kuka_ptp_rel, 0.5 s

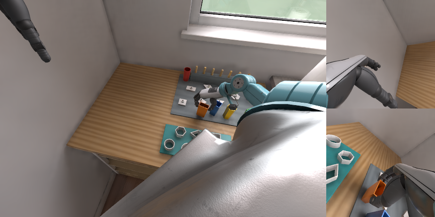R joints -31 38 32 104 71 -60 -44, 282 -479 87, 0 0 -100, 93 37 0, 47, tips 15 14 125, 21 76 126, 4 76 125. L joints 104 5 -70 88 63 -105 74, 472 -27 499, 0 0 -100, -100 0 0, 96, tips 15 12 123, 21 -106 124, 4 -106 125. Torso joints 473. Base. Head -40 54. Camera 81 -47 661, 45 -38 -81, -64 -77 0

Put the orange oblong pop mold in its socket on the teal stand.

R: PTP_REL {A1 -7.79, A2 -1.18, A3 6.92, A4 8.77, A5 3.25, A6 -3.48, A7 0.12}
R: GRIP(29.0)
R: SET_thumb({thumb_x 0.7, thumb_y 18.4, thumb_z -3.9})
R: SET_index({index_x -0.8, index_y -13.1, index_z -3.1})
R: SET_middle({middle_x 0.0, middle_y -7.7, middle_z -2.1})
L: PTP_REL {A1 0.01, A2 0.06, A3 0.03, A4 0.15, A5 0.03, A6 -0.06, A7 0.08}
